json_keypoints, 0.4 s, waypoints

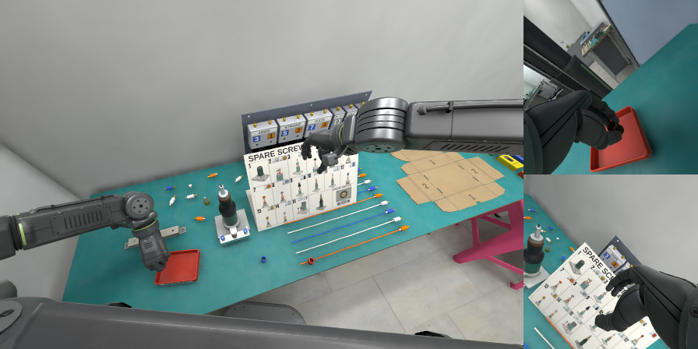R 461 -100 331, 0 0 -100, 86 50 0, 40, tips 12 13 105, 20 66 105, 5 65 105, -8 34 56, -18 33 50. L 260 326 73, 0 0 -100, 91 42 0, 9, tips 12 -28 104, 20 -50 105, 5 -49 105, -8 -36 47, -18 -35 43. Base. Head 4 52. Camera 128 7 700, 61 5 -79, 8 -100 0
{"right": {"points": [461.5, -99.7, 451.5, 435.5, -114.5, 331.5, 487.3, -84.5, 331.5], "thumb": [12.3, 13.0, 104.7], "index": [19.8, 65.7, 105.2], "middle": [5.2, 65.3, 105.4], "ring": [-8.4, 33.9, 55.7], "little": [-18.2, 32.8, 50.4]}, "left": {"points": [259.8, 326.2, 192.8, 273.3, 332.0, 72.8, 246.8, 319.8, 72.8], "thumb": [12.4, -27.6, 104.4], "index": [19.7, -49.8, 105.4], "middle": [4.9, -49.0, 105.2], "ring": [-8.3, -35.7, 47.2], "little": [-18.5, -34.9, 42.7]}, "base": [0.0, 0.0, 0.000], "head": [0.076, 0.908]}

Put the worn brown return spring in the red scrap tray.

{"right": {"points": [462.3, -99.4, 451.1, 436.2, -114.9, 331.2, 487.9, -84.8, 331.0], "thumb": [12.3, 13.2, 104.9], "index": [19.8, 65.8, 105.5], "middle": [5.1, 65.5, 105.4], "ring": [-8.4, 33.9, 54.3], "little": [-18.0, 32.9, 49.5]}, "left": {"points": [254.0, 325.4, 144.8, 263.4, 329.1, 24.8, 244.7, 321.9, 24.8], "thumb": [12.4, -39.6, 101.4], "index": [18.6, -44.5, 103.6], "middle": [4.6, -43.9, 103.0], "ring": [-8.4, -35.1, 47.7], "little": [-18.1, -34.7, 42.8]}, "base": [-0.2, -0.4, 0.000], "head": [0.077, 0.907]}
